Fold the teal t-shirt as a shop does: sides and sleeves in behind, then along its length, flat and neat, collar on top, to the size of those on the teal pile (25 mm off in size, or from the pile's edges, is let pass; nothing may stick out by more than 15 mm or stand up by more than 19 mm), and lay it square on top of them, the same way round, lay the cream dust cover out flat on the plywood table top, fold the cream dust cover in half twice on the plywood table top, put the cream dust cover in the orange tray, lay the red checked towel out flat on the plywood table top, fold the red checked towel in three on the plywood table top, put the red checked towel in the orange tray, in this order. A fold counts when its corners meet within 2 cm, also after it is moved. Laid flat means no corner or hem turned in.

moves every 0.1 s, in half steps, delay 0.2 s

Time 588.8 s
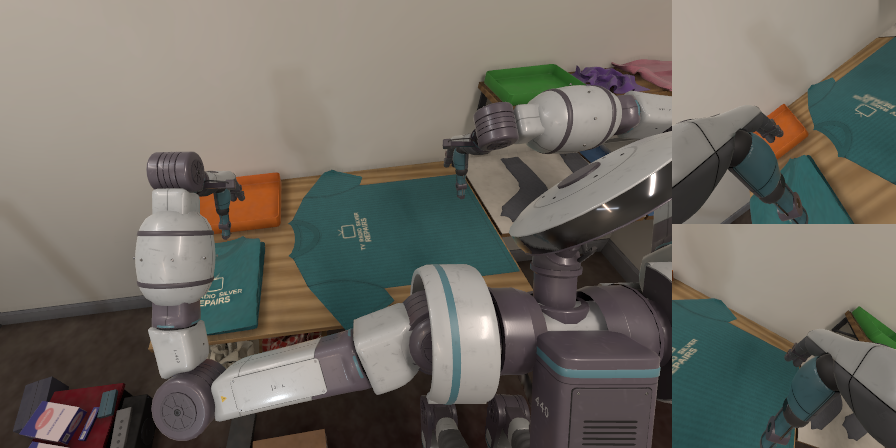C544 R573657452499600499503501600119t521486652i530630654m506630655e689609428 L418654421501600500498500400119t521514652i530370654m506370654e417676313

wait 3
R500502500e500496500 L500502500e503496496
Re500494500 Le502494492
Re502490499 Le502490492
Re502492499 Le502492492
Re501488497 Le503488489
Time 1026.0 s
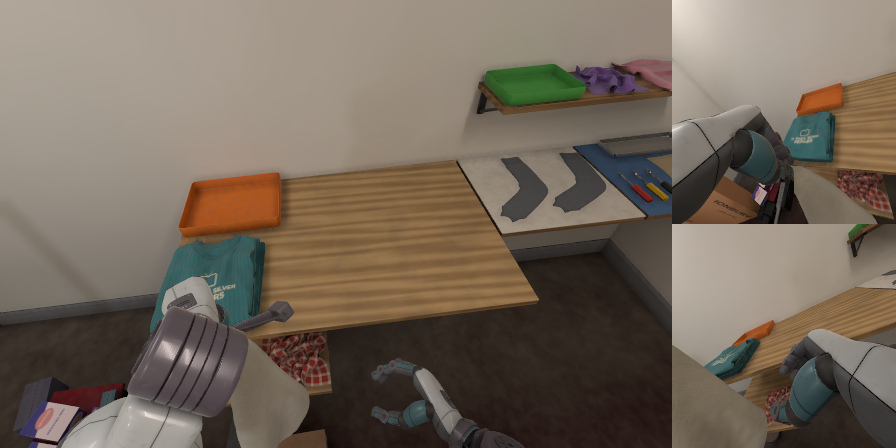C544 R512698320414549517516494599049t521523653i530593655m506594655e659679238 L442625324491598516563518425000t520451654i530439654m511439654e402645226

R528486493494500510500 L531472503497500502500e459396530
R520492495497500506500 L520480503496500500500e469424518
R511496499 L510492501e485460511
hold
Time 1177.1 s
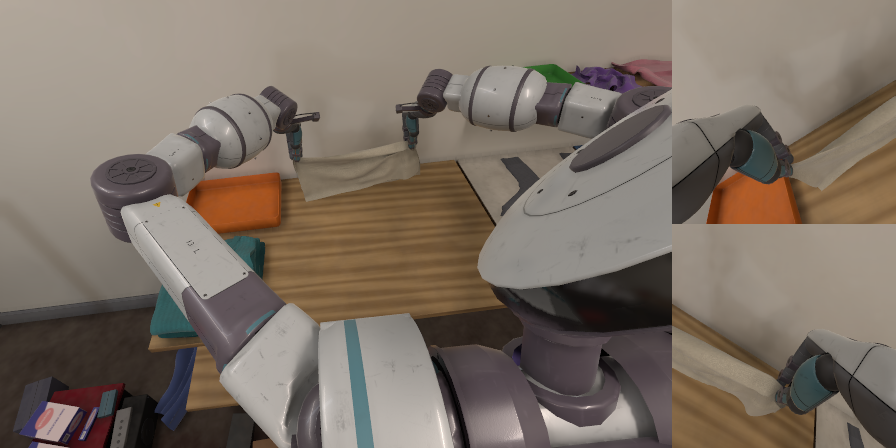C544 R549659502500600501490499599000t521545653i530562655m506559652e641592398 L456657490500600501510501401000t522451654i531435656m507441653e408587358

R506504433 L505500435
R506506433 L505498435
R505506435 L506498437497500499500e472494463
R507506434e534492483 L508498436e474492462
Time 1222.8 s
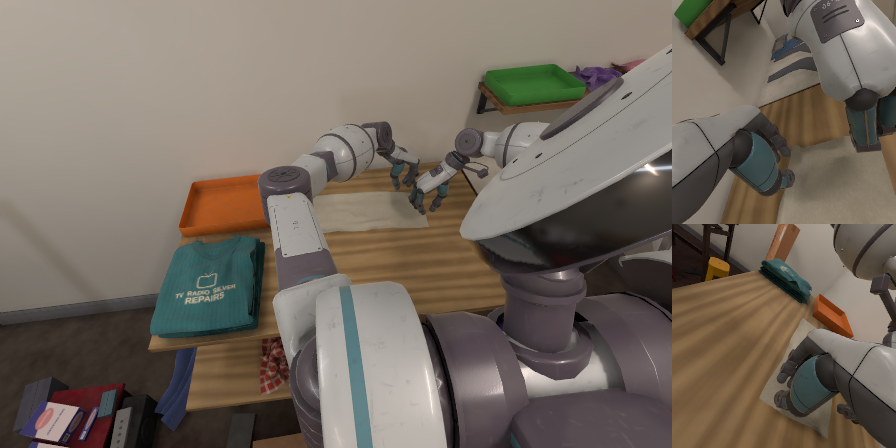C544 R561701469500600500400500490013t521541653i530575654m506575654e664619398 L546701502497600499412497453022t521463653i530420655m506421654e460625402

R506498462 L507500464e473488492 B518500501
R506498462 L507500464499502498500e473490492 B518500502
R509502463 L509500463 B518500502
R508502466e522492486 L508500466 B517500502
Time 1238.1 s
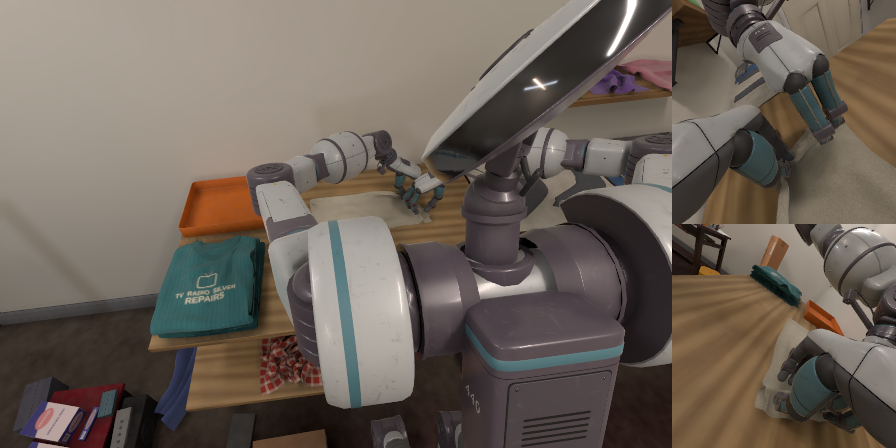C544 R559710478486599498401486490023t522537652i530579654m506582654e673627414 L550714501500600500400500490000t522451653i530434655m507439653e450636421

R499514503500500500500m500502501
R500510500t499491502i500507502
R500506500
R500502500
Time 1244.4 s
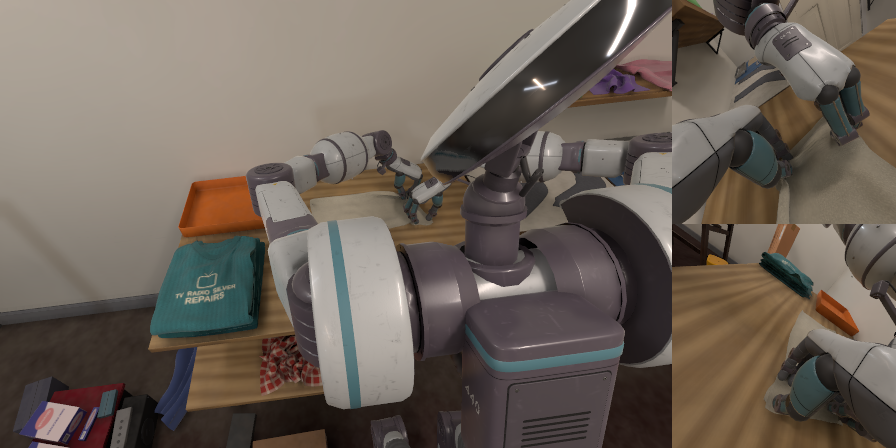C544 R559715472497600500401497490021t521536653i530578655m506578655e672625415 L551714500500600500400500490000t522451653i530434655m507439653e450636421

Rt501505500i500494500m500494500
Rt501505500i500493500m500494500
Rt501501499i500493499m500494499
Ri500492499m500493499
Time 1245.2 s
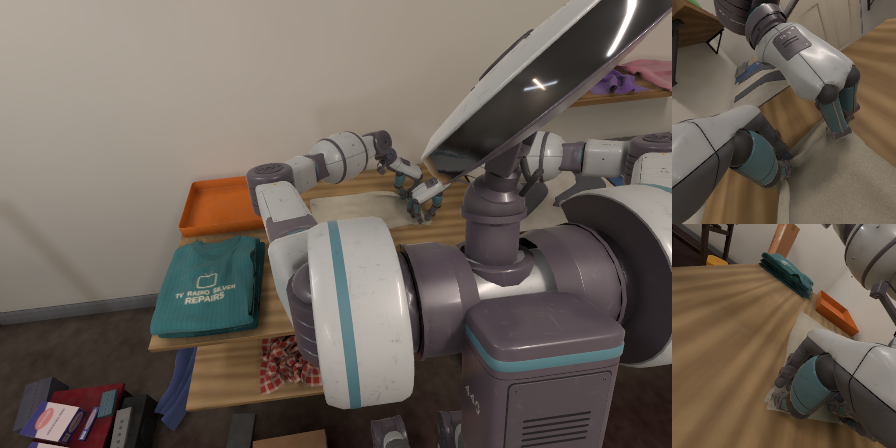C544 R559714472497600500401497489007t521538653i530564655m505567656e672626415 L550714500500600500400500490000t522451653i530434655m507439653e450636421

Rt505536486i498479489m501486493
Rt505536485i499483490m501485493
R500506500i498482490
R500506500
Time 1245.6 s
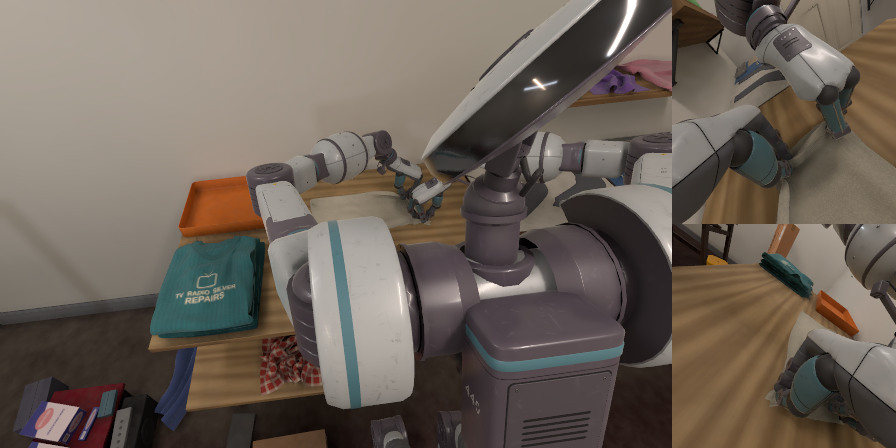C544 R559715472497600500401497489000t519548651i530557653m506562652e672626415 L551714500500600500400500490000t522451653i530434655m507439653e450636421

R502508499t507531486i498479489m502489495
Rt507531486m502488495
hold
hold
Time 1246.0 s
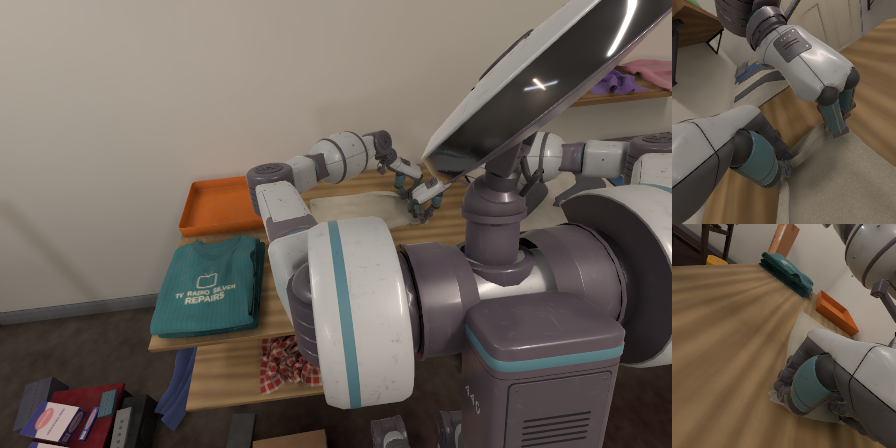C544 R559715472497600500401497489000t520549651i530558653m507563653e672626415 L550714500500600500400500490000t522451653i530434655m507439653e450636421

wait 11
R501506497 L498498501
R500500500 L500494500
R498494501499502498500 L498490501e495486503
R497486502t505532485 L497486499
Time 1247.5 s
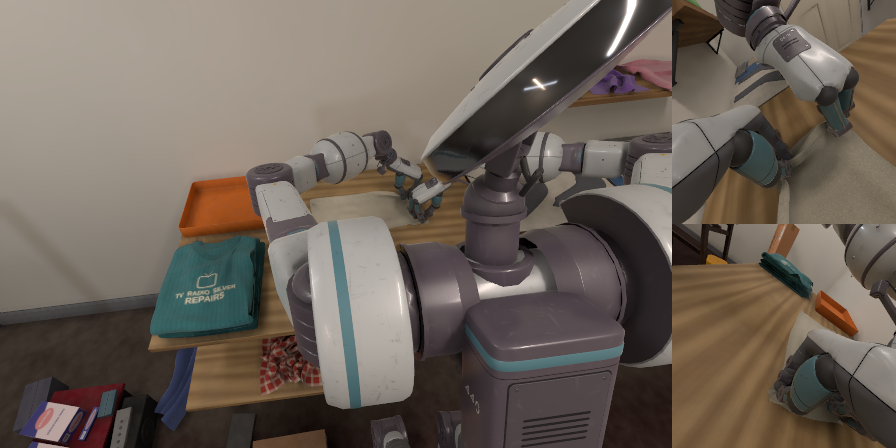C544 R559715472497600500401497489000t521548651i530558653m509562654e672626415 L550713500500600500400500490000t522451653i530434655m507439653e449635421

R494478501499502498500 L496482497
R494474501498500497500 L496478497
R491474500 L495476498501500502500
R489474501501500497500 L493476499
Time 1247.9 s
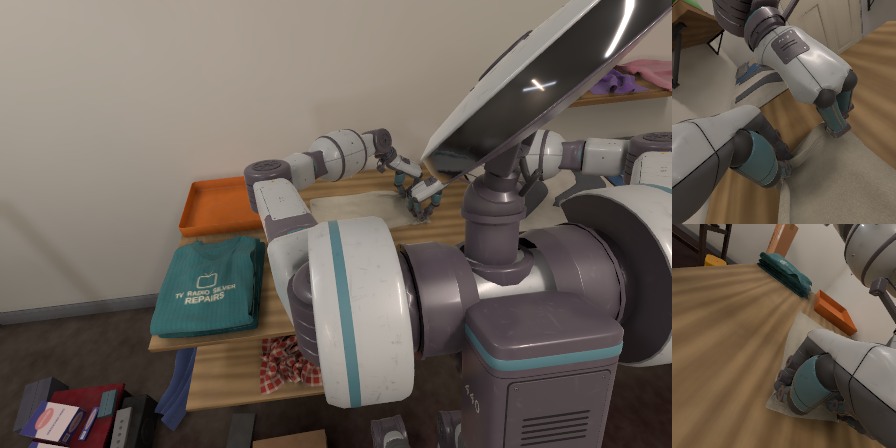C544 R558712472498600499400498491000t520548651i530558653m509562654e672624416 L550710500500600500400500490000t522451653i530434655m507439653e448633422

R489478501 L493478499
R488480500e495484507 L492482498
R490486499 L493486499
R493490499 L493490499
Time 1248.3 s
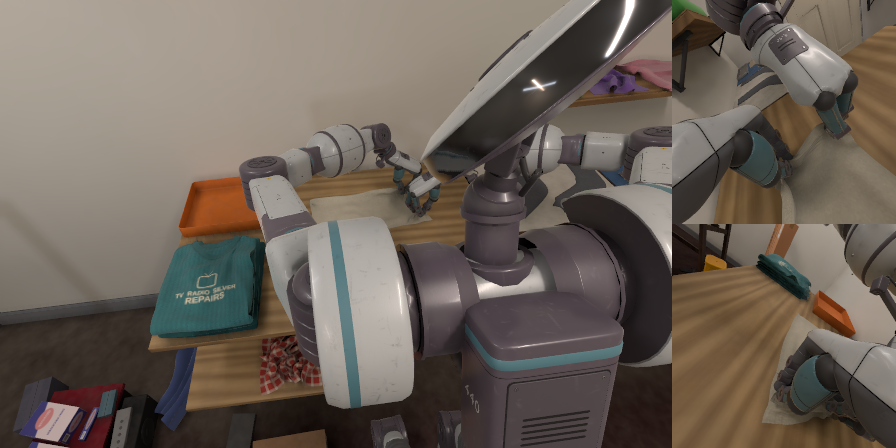C544 R556707473500600500400500490000t520548651i530558653m509562654e671621417 L548706500499600500400499490000t522451653i530434655m507439653e446630422

R497496499 L497494499
L500498500
hold
hold
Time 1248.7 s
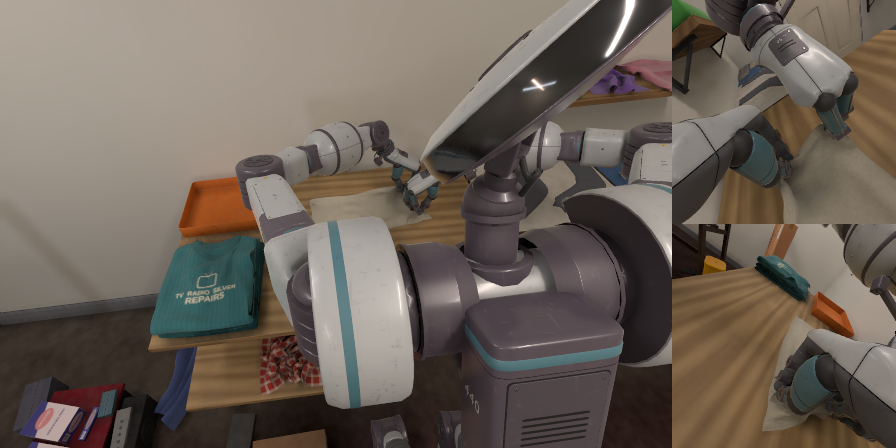C544 R555705472500600499400500490000t521548651i530558653m509562654e671620417 L547704500499600500400500490000t522451653i530434655m507439653e445629421

hold
R500502500 L500504500
R498506501 L503510501
R498508501 L504516503
R498510501501500502500 L505522502
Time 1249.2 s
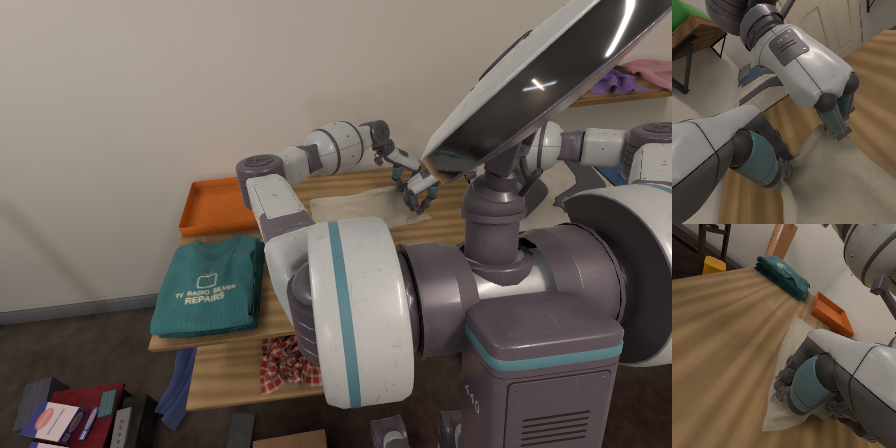C544 R555705472500600499400500490000t521548651i530558653m509562654e671621418 L548704500499600500400499490000t522451653i530434655m507439653e445630421

R498512501499500503500 L505526502499498498500
R498516501500500504500 L507528501e512512500
R497514502 L508526502e513508502
R498512501 L508522502
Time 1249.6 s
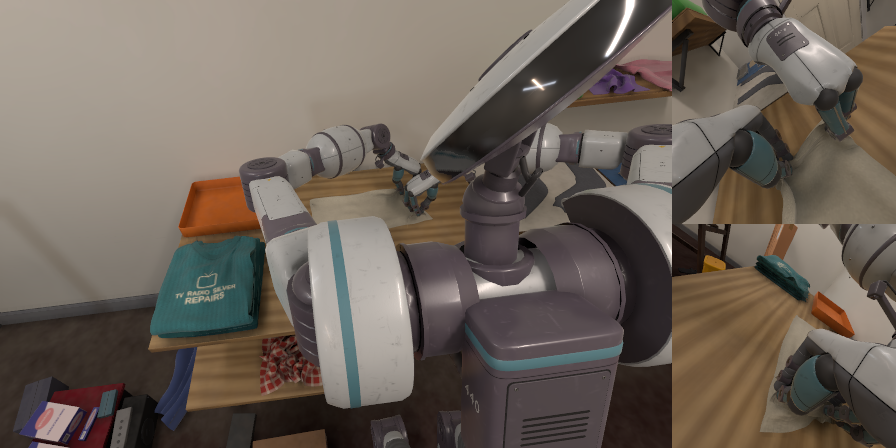C544 R554707473498600499400498490000t520548651i530558653m509562654e670623417 L549709500500600500401500490000t522451653i530434655m507439653e447633421

R498510501501500502500 L507520501
R498506501 L503512501
L501506502
R500502500
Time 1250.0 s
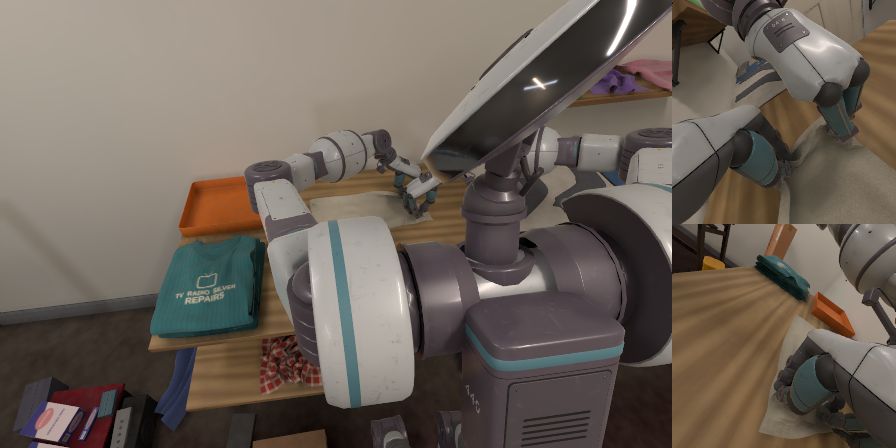C544 R554710473497600500401497490000t520548651i530558653m509562654e670624417 L550713501500600500401500490000t522451653i530434655m507439653e449634422

hold
hold
hold
R506502503498498501500
R513506507
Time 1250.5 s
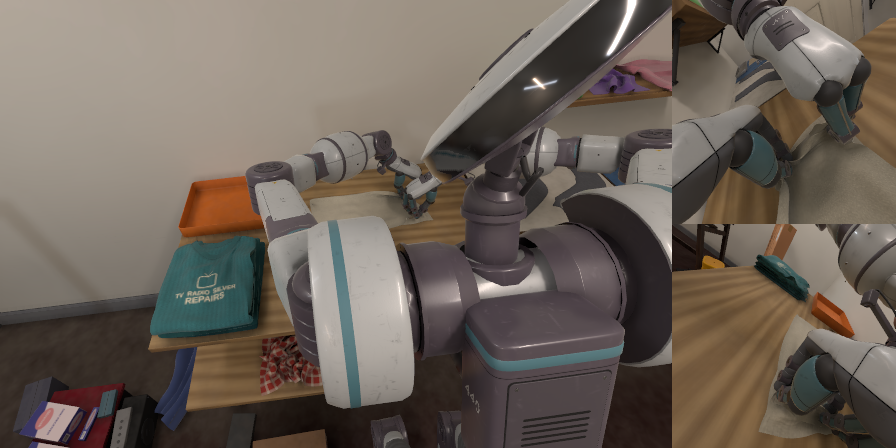C544 R554710473497600500401497490000t520548651i530558653m509562654e670624417 L550714501500600500401500489000t522451653i530434655m507439653e449635422

R514510508499500503500
R510512506
R507516505
R504516503
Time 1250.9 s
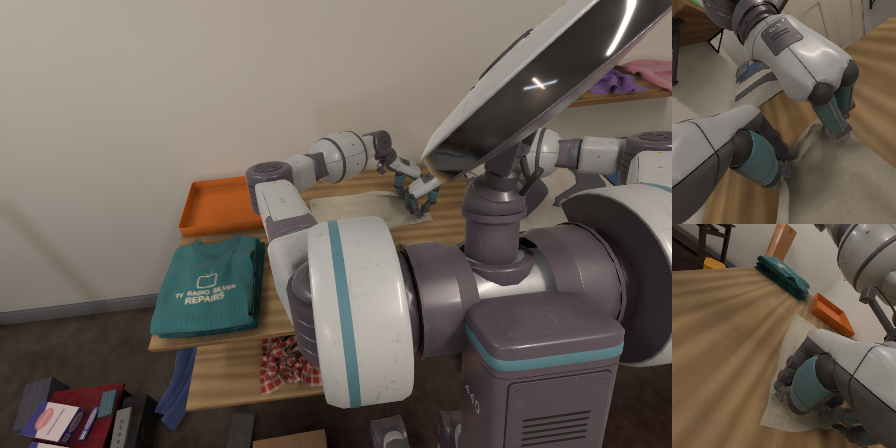C544 R556712474495600499401495490000t520548651i530558653m509562654e671626416 L550714501500600500401500489000t522451653i530434655m507439653e449635422

R500512500
hold
R500500500
hold
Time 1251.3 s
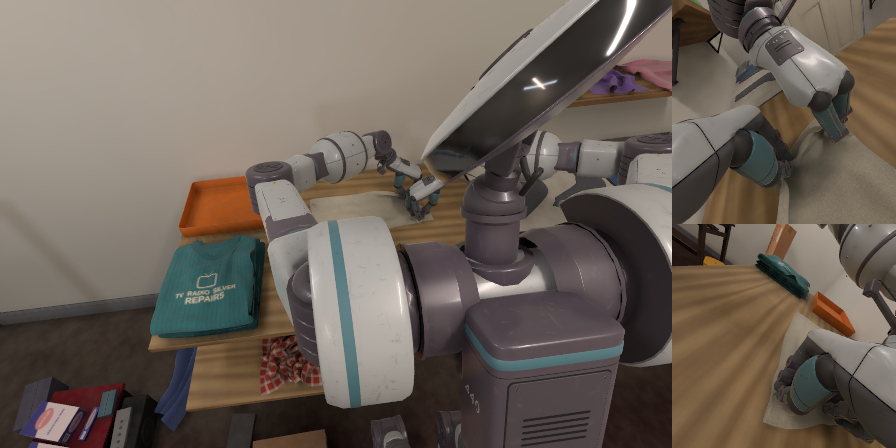C544 R557714474495600499401495490000t520548651i530558653m509562654e671627416 L550713501500600500401500489000t522451653i530434655m507439653e449635422

hold
R500502500
R500504500
R500506500
R500506500
R500506500
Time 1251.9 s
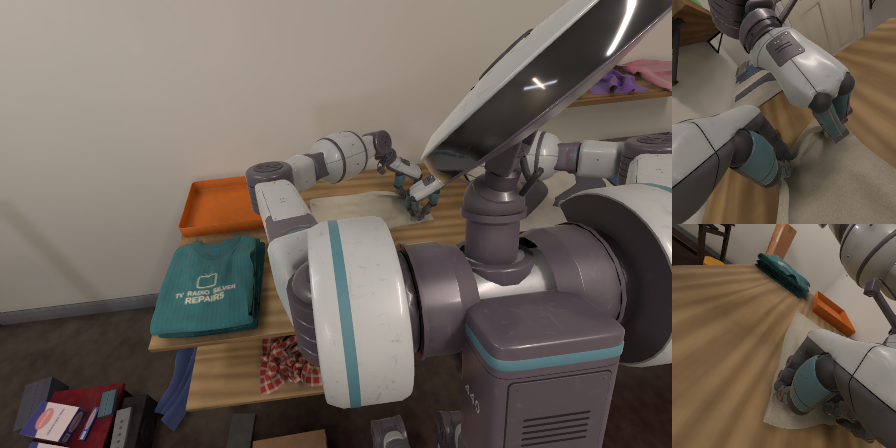C544 R557714475495600499401495490000t520548651i530558653m509562654e670627416 L550714501500600500401500489000t522451653i530434655m507439653e449635422

R500506500
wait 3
Rt505528488i498483492m498490495
Rt503509496i500504500m498504498
Rt501486501i501525503m498516500
Rt501477502i500530501m499523501
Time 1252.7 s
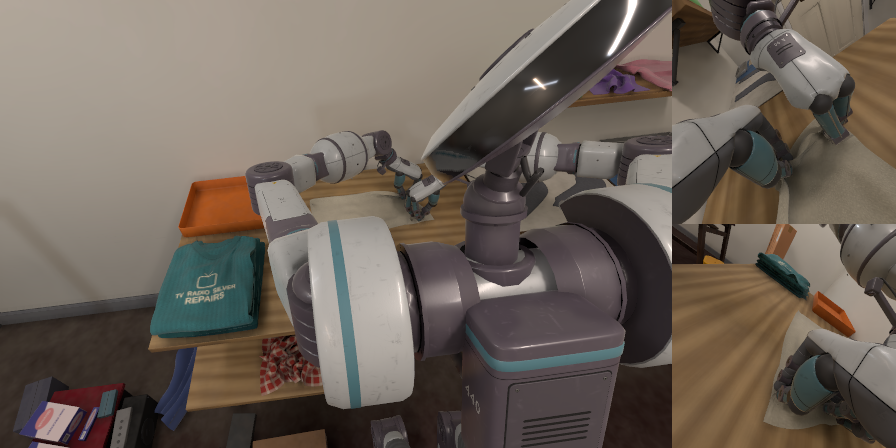C544 R557715474495600500401495490000t520548651i530559653m508562654e670628416 L550713501500600500401500489000t522451653i530434655m507439653e449635422

Rt501472503i501528500m499519501
Rt501476502i499520499m499515501
Rt501482501i499506500m500508500
Rt501487500i499500500m500504500
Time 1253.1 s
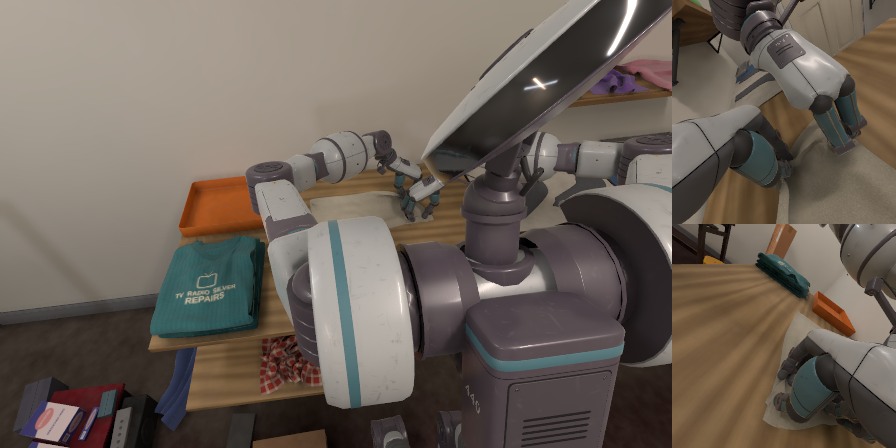C544 R556715475495600500401495490036t521530652i531589654m506585654e670627416 L550713501500600500401500489000t522451653i530434655m507439653e449635422

Rm500501500
Rt500498500i500501500
Rt501512500i500497500m500498500 L500500500
Rt502524497i500490498m500494498
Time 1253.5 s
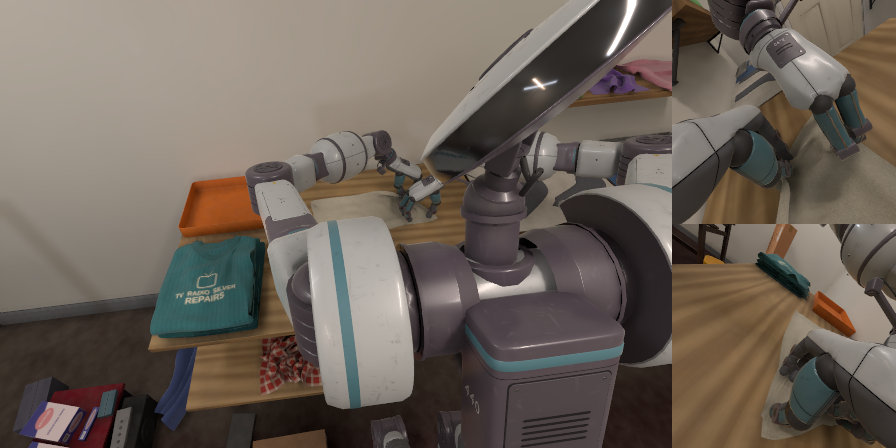C544 R556715475496600500401496490050t521520652i530591654m506590654e670627416 L550713501500600500401500489000t522451653i530434655m507439653e449635422

Rt503535492i500481496m500490497
R500504500t503529492i500483496m500491497
Rt501512497i500492498m500494499
Rt499497503i500501501m500497501
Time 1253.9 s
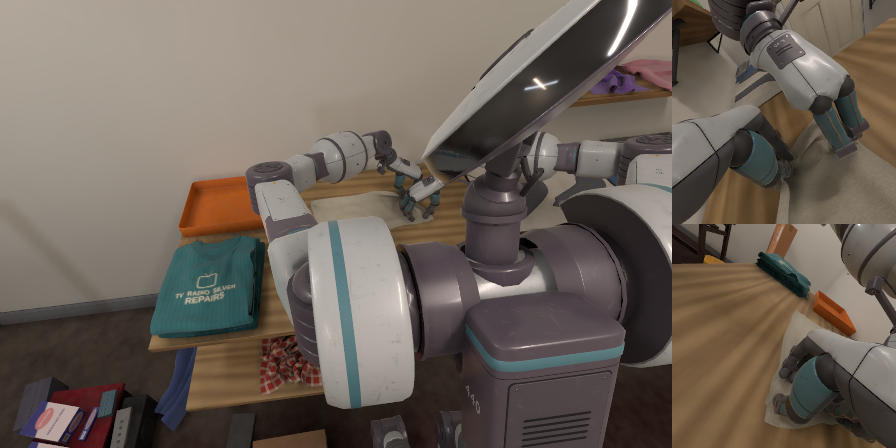C544 R557715474496600499401496490012t523547648i530578652m506582652e670628416 L550713501500600500401500489000t522451653i530434655m507439653e449635422

Rt498490505i500504502m500500502
Rt498490505i500505503m500500502
Rt499493503m500499501
Rt499495502m500499501
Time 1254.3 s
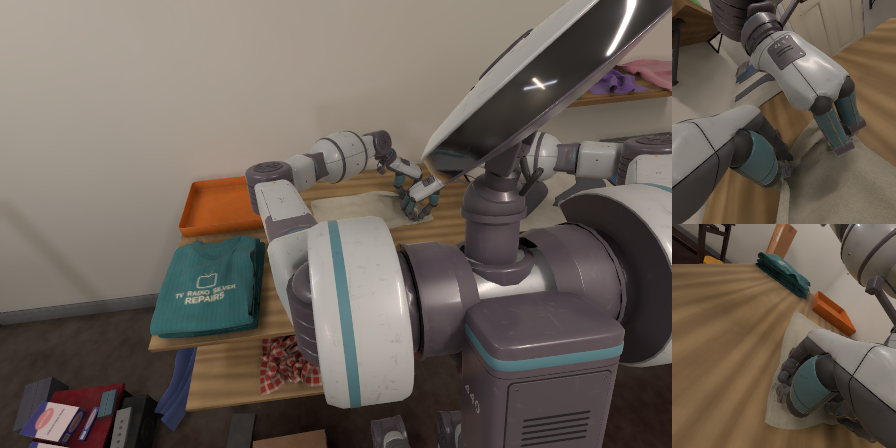C544 R557715475495600499401495490009t523548650i530577652m506579653e670628416 L550713501500600500401500489000t522451653i530434655m507439653e449635422

Rm500499500
Rt500496501
Rm500499500
Rt500496501i500501500
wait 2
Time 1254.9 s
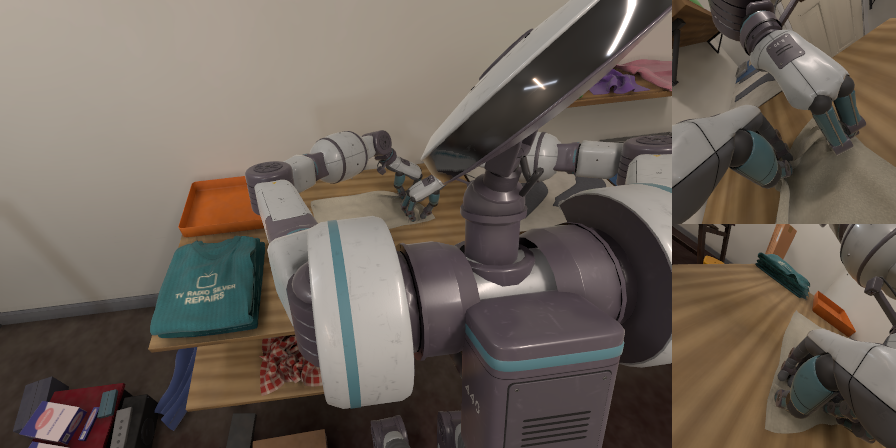C544 R556715475495600499401495490016t522542652i530580654m506578654e670628416 L550713501500600500401500489000t522451653i530434655m507439653e449635422

Rt500496501m500501500
Ri500501501
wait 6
R500504500499500498500t500496501
R500506500500500496500t500495501m500501501
R500506500500500496500t500494501m500502501
R500506500500500496500m500503500
R500506500500500496500t499494501m500502500
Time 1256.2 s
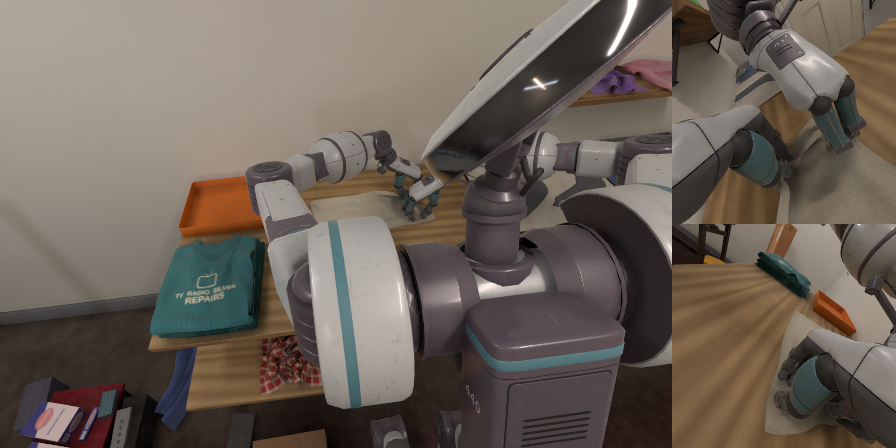C544 R556715475497600499401497490018t522541652i530581655m506579654e670627417 L550713501500600500401500489000t522451653i530434655m507439653e449635422

Rt499493501
hold
Rt500494501
hold
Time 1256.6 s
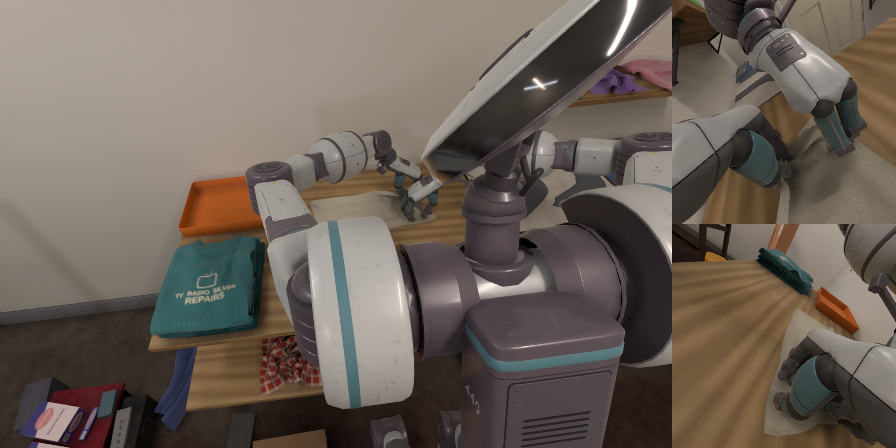C544 R556715475499600499401499490023t521537653i530581655m506581654e669626417 L550713501500600500401500489000t522451653i530434655m507439653e449635422

hold
R500496500t500495502
R502490499501500502500
R502484499
R500482500t500502499
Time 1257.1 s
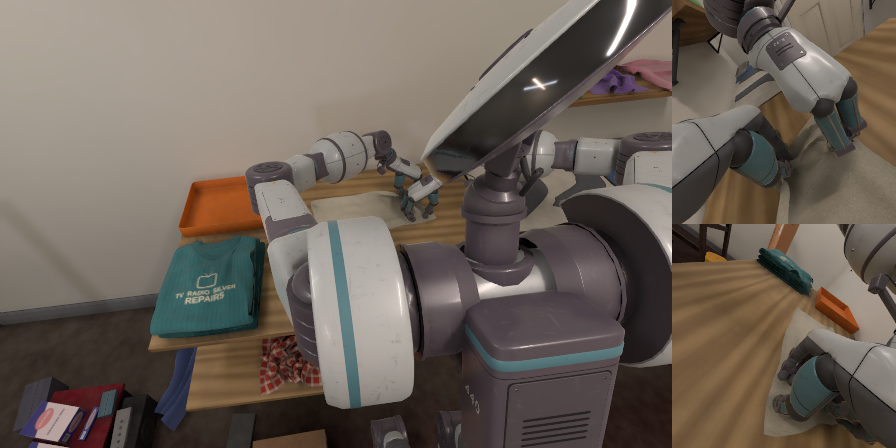C544 R556714475499600500401499490028t521532654i530581655m506581654e669626417 L550713501500600500401500489000t522451653i530434655m507439653e449635422

R496480500t500504499
R495484498
R497490499
hold
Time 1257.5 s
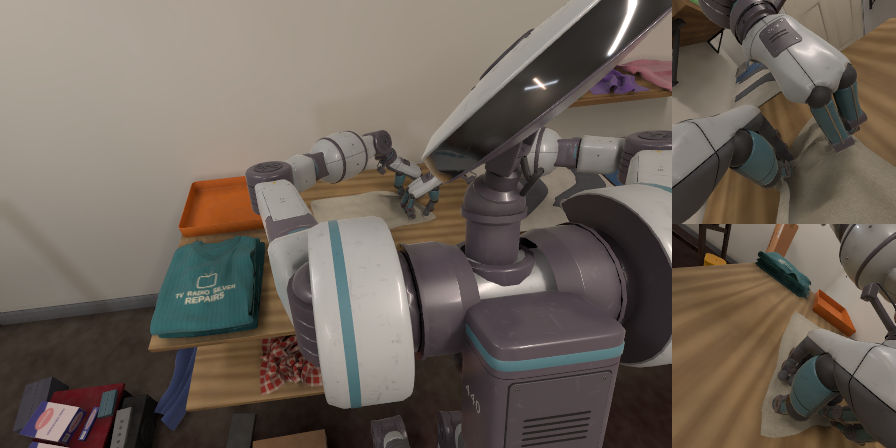C544 R556710474499600500401499490026t521534654i530581655m506581654e670625417 L550713501500600500401500489000t522451653i530434655m507439653e449635422

R500500500
hold
Rt500499500i500501500m500501500
Rt500496500i500505500m500505500
R497500499t500492500i500508500m500508500
R495500498t500490500i500510500m500510500
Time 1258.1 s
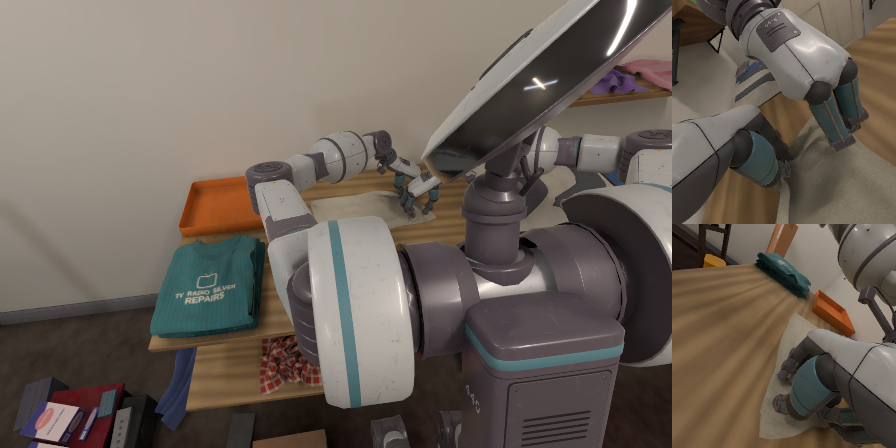C544 R556710474499600500401499490026t521534654i530581655m506581654e670624417 L550713501500600500401500489000t522451653i530434655m507439653e449635422

R495502498t500489500i500511500m500511500
R493502499t500489500i500511500m500511500
R493502499t500488500i500511500m500511500
R492500498t500488500i500511500m500511500
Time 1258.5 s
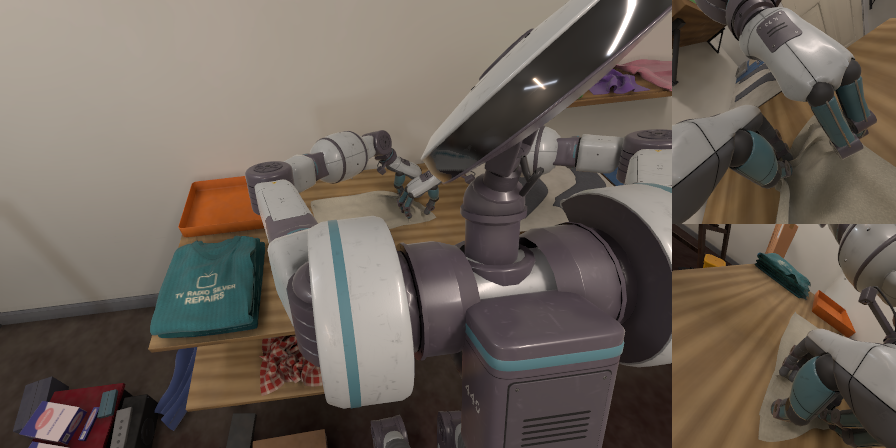C544 R555710474499600500401499490050t521523654i530594655m506594655e669625417 L550713501500600500401500489000t522451653i530434655m507439653e449635422

R492502498t501488500i500511500m500511500
R490502499t501489500i500511500m500511500
R491502500t500491500i500509500m500509500
R491500500501500502500m500506500
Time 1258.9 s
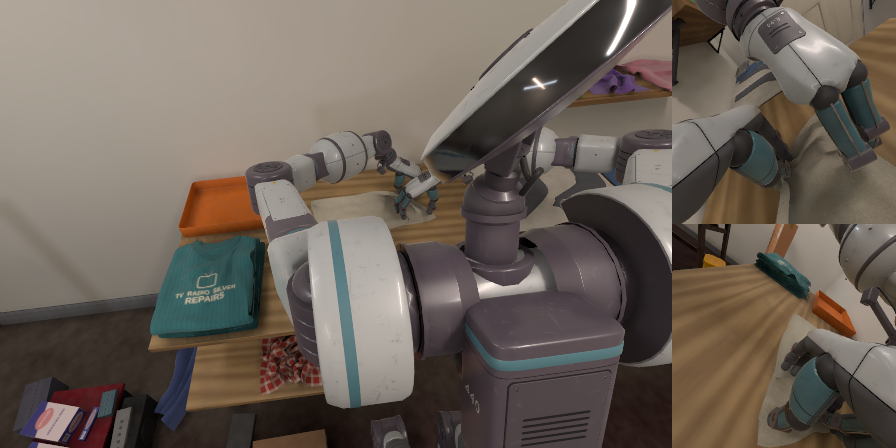C544 R553710474499600500401499490079t521508654i530608655m506608655e668625418 L550713501500600500401500489000t522451653i530434655m507439653e449635422

R493500499
R492500498
R492500498e494494506
R490502499
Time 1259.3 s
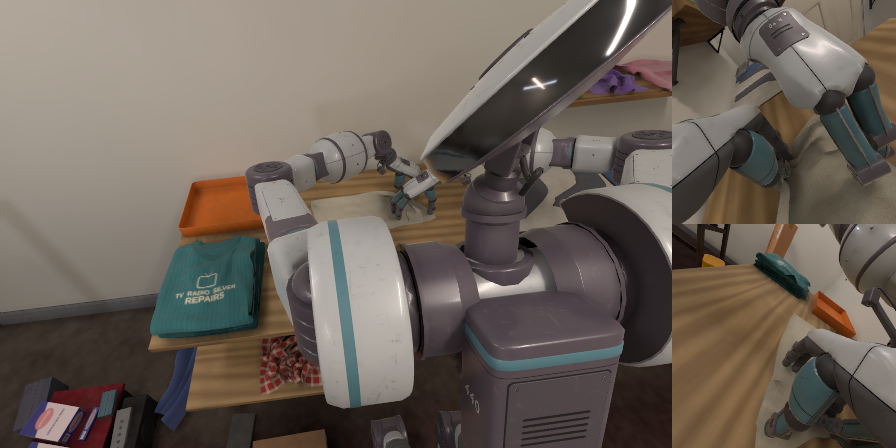C544 R552710474498600500401498490093t521501654i530615655m506615655e668625419 L550713501500600500401500489000t522451653i530434655m507439653e449635422

R491502500
R493502499
R493500499
R493500499
